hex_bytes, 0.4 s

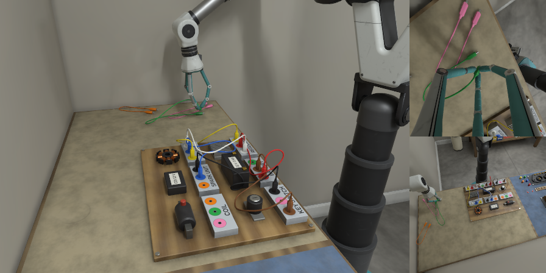R -24 432 1149, 15 99 2, 65 -8 -76, 7, tips 0 -11 199, 9 4 199, -8 5 200. Base. Camera 474, 0 44 90, 100 0 0

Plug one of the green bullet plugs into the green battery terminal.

7F67F77CC800800800FFF800800800800800800800800800800800800
